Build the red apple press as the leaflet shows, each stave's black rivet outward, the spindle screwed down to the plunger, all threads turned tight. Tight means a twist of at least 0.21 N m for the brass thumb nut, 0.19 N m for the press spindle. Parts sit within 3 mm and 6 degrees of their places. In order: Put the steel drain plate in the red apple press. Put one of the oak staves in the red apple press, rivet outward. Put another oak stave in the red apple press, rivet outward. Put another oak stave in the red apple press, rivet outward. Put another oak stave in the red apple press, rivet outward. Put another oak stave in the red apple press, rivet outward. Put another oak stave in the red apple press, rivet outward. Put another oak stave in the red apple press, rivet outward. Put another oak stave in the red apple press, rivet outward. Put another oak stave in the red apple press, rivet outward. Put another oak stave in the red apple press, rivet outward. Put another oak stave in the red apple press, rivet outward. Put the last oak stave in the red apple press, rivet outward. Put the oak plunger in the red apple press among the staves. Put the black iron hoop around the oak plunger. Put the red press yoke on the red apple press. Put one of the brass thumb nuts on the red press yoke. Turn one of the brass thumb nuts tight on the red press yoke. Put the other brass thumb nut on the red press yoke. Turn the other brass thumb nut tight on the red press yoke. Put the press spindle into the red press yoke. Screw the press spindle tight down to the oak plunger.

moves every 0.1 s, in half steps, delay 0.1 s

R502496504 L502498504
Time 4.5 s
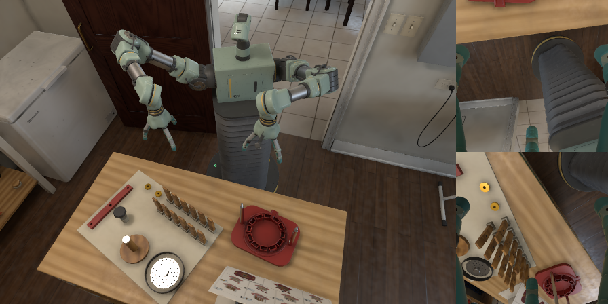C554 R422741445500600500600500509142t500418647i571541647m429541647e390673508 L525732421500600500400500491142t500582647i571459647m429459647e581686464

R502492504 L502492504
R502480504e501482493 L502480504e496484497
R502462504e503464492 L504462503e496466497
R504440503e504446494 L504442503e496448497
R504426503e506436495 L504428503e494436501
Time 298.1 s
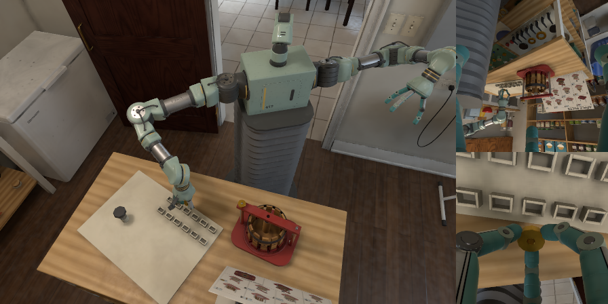C554 R441796395499600500446499584024t500479646i517510646m483510646e398715450 L664729462451581469581530450142t500582647i571459647m429459647e674716540

hold
hold
Rt500512495i488491494m512491494
hold
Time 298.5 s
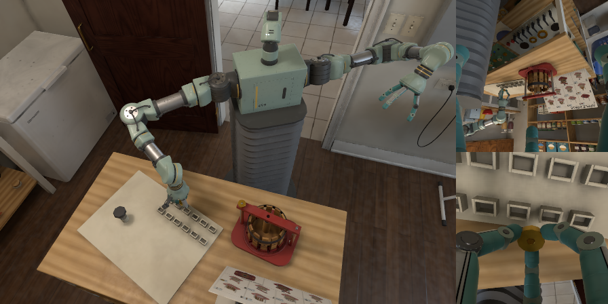C554 R436798396500600500446500584024t500479646i517509646m483510646e398715449 L659727463452582469582529450142t500582647i571459647m429459647e674716539

hold
hold
hold
hold
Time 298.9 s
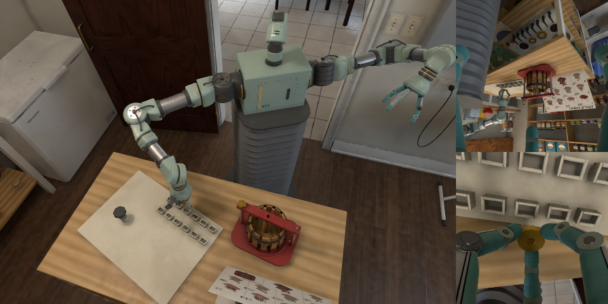C554 R438797396500600500446500584025t500478646i518509646m483510646e398715450 L662728463451582469581529450142t500582647i571459647m429459647e674716539

hold
Rt500513494i487490492m514491492
R504490500500498500500t500515493i485489491m516489491
R509462500500488500500t500516492i483488489m518488489
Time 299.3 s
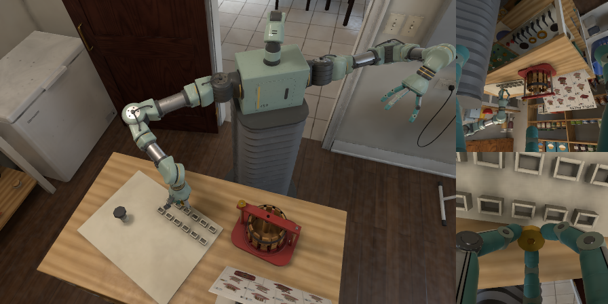C554 R437797396500600500446500584025t500478646i518509646m483510646e398715449 L660728463452582469581529450142t500582647i571459647m429459647e674716539

R521428494500472500500t500517492i482487489
R550400479500448500500
R580388464500426500500m518488489
R608386452500410500500
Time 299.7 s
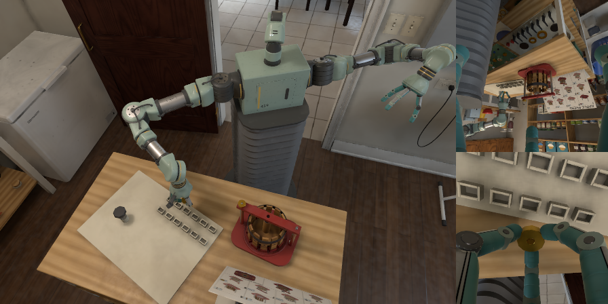C554 R440789395500600500437500577024t500479646i517509646m483509646e398714449 L661728463452582469581529450142t500582647i571459647m429459647e674716539

R624390444500404500500
R632394442500402500500
R637400442500402500500e588444382
R639406443500400500500e599436385
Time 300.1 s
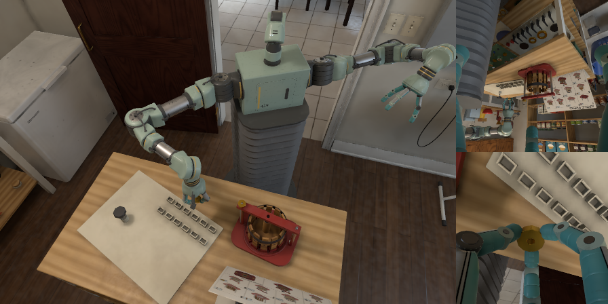C554 R458772386500600500408500538024t500478646i517509646m483510646e406709434 L661728463452582469581529450142t500582647i571459647m429459647e674716539

R642414444500400500500i484487490m515486490
R647424441500400500500
R652432441502400499500
R656444441502400499500m514485490
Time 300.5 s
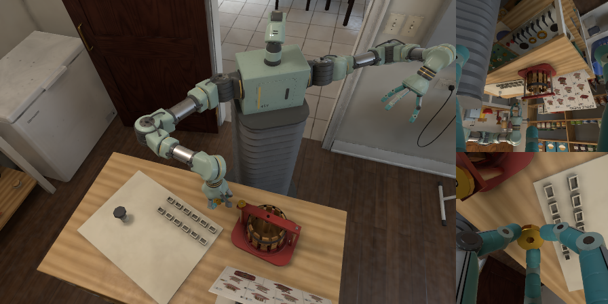C554 R480759377500600500401500486024t500478646i517509645m485511645e422699417 L661728463452582469581529450142t500582647i571459647m429459647e674716539

R662454443499400498500
R663466445499400498500
R665476446499400498500
R665486446499400498500t500518491m514484490
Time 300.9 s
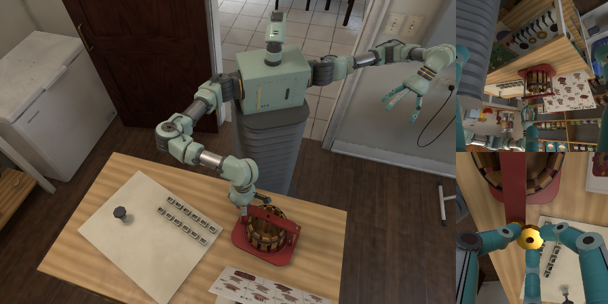C554 R505751368500600501422500437024t500478646i516509645m484510645e444692403 L661728463451582469581529450142t500582647i571459647m429459647e674716539

R666496448499400498500
R664510449499400498500
R659524451499402498500i486487491
R640538458499412498500
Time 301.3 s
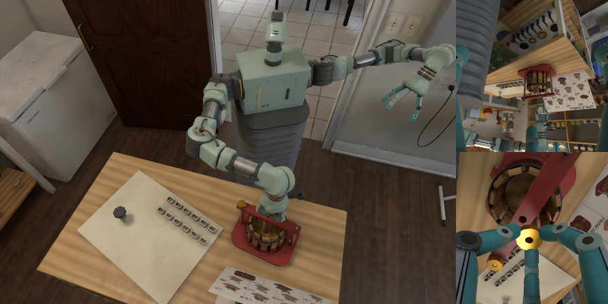C554 R531750359499600501465501406024t500477646i516509645m483509646e471689396 L661728463451582469581529450142t500582647i571459647m429459647e674716540

R615546467499424498500
R575538480499448498500
R538522490
hold
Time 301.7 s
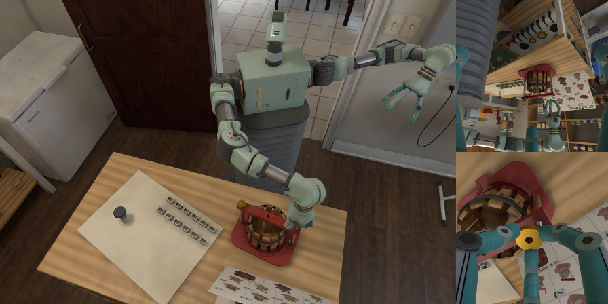C554 R551757353499600501507501400024t500477646i516508645m483509646e495694395 L661728463451582469581529450142t500582647i571459647m429459647e674716540

Ri487487492m514486491
hold
hold
R496498497
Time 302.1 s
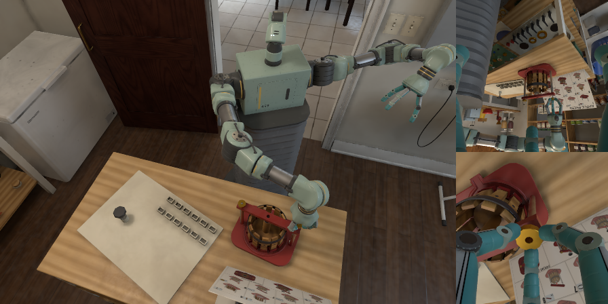C554 R553758352500600501512501401024t500477646i516508645m483509646e497695395 L661728463452582469581529450142t500582647i571459647m429459647e674716540

R494498492
R491498491
Rt500520490i488487491m513485491
R493498499
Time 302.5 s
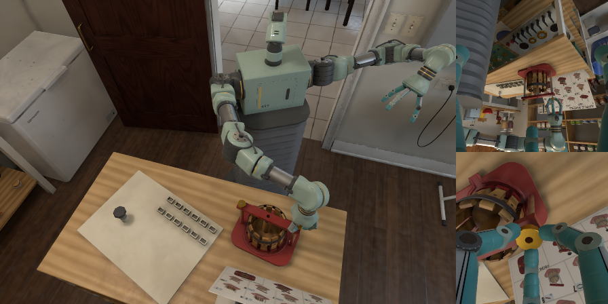C554 R553758351500600501512501401024t500477646i516508646m483509646e498695395 L661728463451582469581529450142t500582647i571459647m429459647e674716540

R495500503
R497502504
R497506504i489487492
R497508504
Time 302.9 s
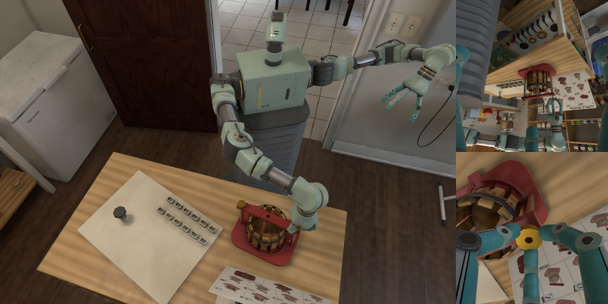C554 R552759350500600501512501401024t500477646i516508645m483508646e498696395 L661728463451582469581529450142t500582647i571459647m429459647e674716540

R497508504
hold
hold
hold
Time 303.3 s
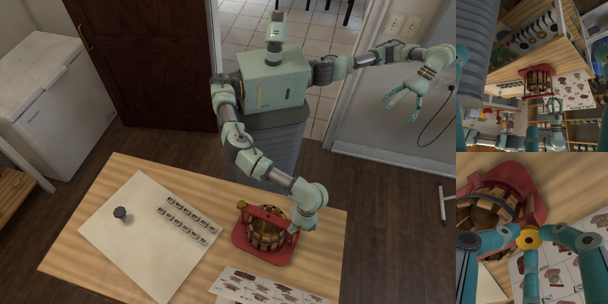C554 R553759351500600501512501401024t500477646i516508645m483508645e498696395 L661728463451582469581529450142t500582647i571459647m429459647e674716540

R496498502i490487493m512485492
R496494502
hold
R497494504
hold
